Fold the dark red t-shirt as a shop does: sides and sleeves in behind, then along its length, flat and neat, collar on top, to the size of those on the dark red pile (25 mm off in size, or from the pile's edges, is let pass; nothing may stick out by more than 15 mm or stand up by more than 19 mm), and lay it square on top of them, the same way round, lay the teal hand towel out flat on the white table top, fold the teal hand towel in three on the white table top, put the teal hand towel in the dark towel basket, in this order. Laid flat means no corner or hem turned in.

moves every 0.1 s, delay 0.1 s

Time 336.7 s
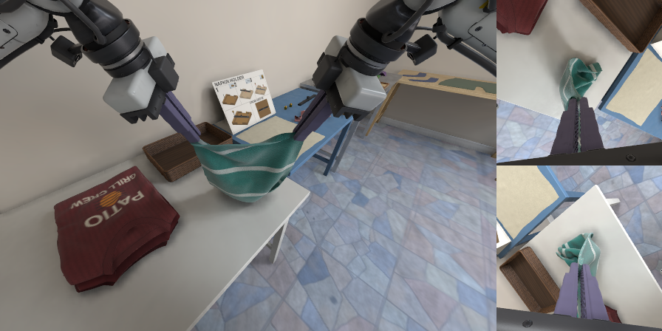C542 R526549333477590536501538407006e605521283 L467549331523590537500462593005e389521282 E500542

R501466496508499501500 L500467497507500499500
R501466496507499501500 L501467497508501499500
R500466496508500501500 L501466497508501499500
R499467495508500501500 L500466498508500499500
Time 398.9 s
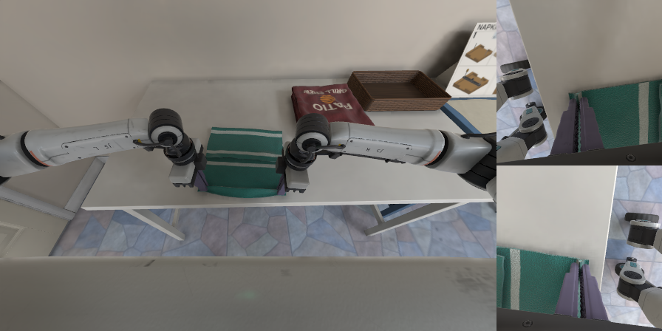C556 R524625310493600500496500400005e601553289 L460625313507600500505500600005e387550283 E500556

R500490506 L500489506501500499500
R501488506501500500500 L500487506
R501487507501500500500 L500487507501500500500
R501487508502500500500 L500487509501500500500
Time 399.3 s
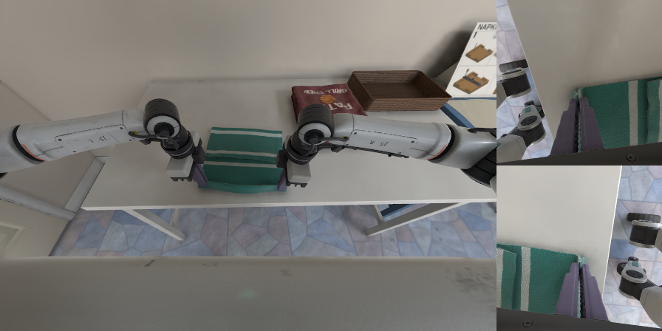C556 R524620312493600501496501400005e601551289 L460620315508600501505499600005e387548283 E500556

R500487510 L501486510501500500500
R500487511501500500500 L501486511502500500500
R501487512501500500500 L501486513
R501487513502500500500 L501486514501500499500
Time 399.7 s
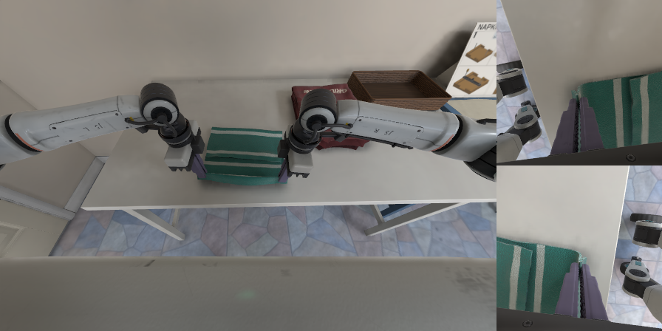C556 R524614317493600503496503400005e601548290 L460614320507600503505497600005e388546284 E500556

R501488515 L501487516502500499500
R501489516502500500500 L500488518
R501489518 L500489518502500500500
R501490519502500500500 L501490519
